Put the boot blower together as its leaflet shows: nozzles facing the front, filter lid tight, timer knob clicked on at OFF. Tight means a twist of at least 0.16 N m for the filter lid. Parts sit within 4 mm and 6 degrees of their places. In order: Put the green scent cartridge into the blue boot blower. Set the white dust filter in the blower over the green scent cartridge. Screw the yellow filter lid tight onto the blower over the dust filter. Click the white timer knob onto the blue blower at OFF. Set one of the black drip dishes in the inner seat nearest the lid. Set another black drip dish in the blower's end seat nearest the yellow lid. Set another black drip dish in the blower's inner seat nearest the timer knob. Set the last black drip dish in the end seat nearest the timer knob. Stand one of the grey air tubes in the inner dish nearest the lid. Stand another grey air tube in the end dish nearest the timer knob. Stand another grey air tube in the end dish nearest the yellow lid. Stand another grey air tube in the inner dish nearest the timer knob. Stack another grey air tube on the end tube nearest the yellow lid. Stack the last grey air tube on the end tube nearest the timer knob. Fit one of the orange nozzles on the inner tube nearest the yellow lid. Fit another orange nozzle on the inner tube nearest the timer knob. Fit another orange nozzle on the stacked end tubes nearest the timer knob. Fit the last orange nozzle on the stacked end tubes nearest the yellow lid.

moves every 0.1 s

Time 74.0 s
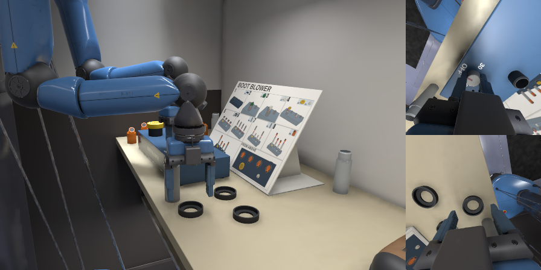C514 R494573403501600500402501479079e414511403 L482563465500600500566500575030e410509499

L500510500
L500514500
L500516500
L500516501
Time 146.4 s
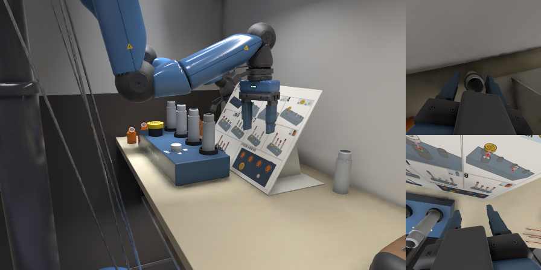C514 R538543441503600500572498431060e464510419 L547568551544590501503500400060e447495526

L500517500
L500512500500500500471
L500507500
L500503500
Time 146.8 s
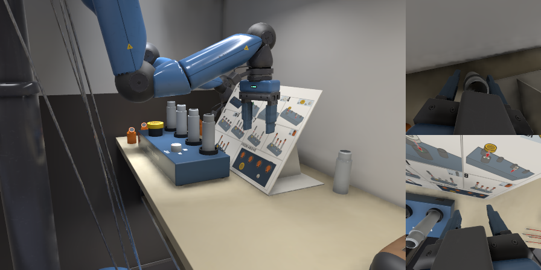C514 R538544441503600500572498431060e464510419 L547573551544590501503500400060e450493527

hold
hold
hold
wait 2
L500499499500500500520
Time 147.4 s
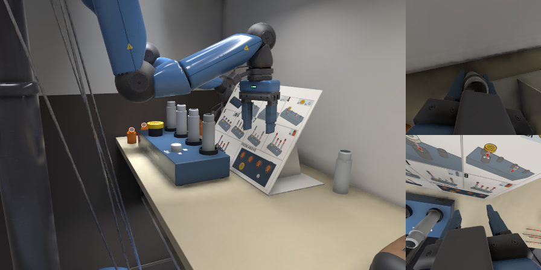C514 R538544441503600500572498431060e464510419 L547573551544590501503500400040e450493527

hold
hold
L499500500
hold
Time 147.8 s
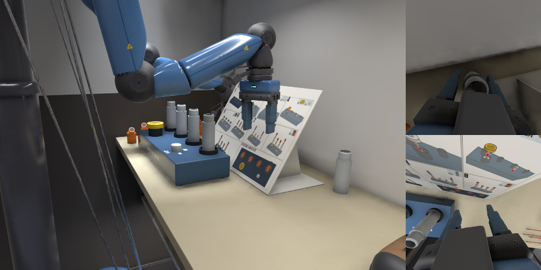C514 R538543441503600500572498431060e464510419 L547573551544590501503500400060e450494527

hold
L500496500
L500489500
L500481500
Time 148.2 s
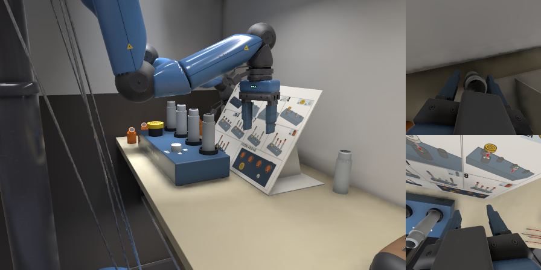C514 R538544441503600500572498431060e464510419 L547570551544590501503500400060e449494526

L500473500
L500469500
L500466500
L500468500
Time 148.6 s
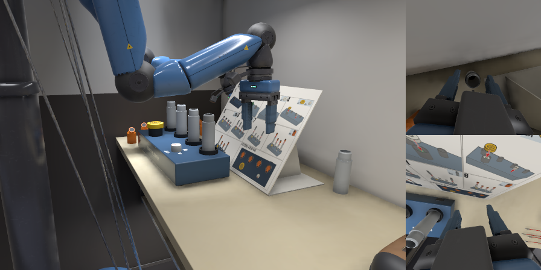C514 R538543441503600500572498431060e464510419 L547558551544590501503500400060e446496525

L500475500
L500483500
L500491500
L500496500
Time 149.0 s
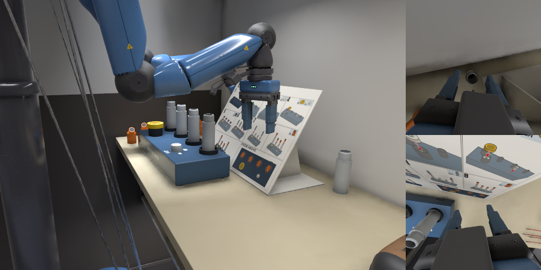C514 R538544441503600500572498431060e464510419 L547550551544590501503500400060e445497525

L500498500
hold
hold
hold
L500505500
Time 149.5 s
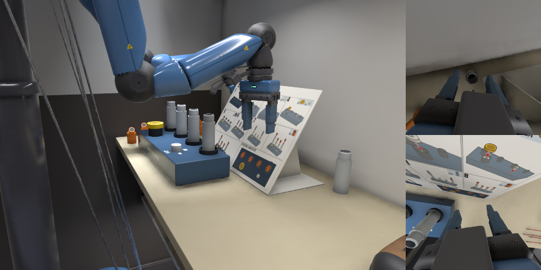C514 R538543441503600500572498431060e464510419 L547549551544590501503500400060e445497525

L500511499
L500517499
L500522500
L500528500500501500500
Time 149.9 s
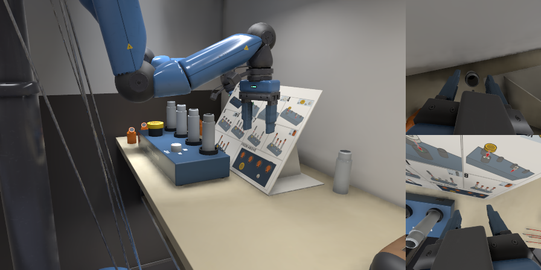C514 R538543441503600500572498431060e464510419 L547557551544590501503500400060e446496525

L499532500
L499529500
L500524500
L500517500
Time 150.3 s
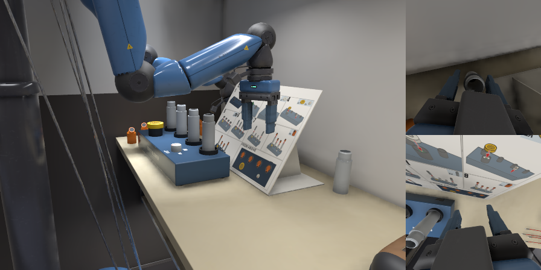C514 R538543441503600500572498431060e464510419 L547569551544590501502500400060e449494526

L499512500500500500471
L500507500
L500503500
hold
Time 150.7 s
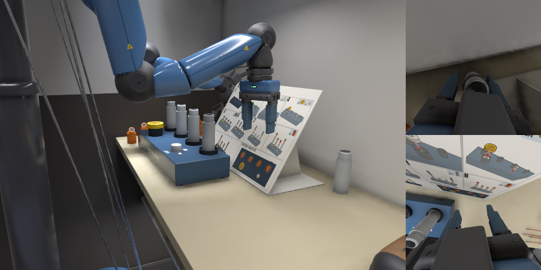C514 R538544441503600500572498431060e464510419 L547573551544590501502500400059e450493527

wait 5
L500500500500500500520
hold
hold
hold
hold
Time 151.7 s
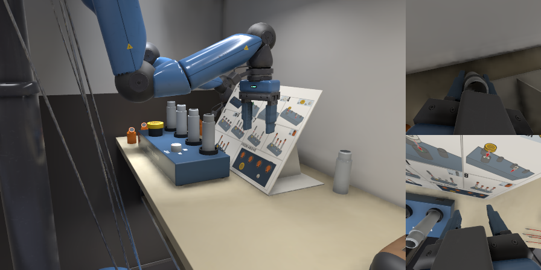C514 R538543441503600500572498431060e464510419 L547573551544590501502500400040e450493527

hold
hold
hold
hold
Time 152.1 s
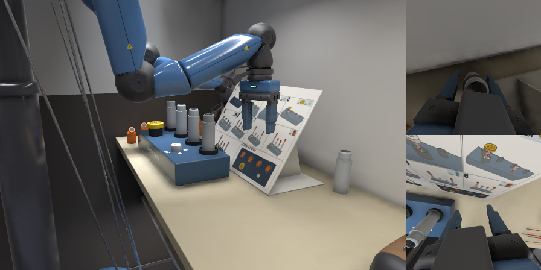C514 R538544441503600500572498431060e464510419 L547573551544590501502500400060e450493527

hold
L499496500
L500489500
L500481500
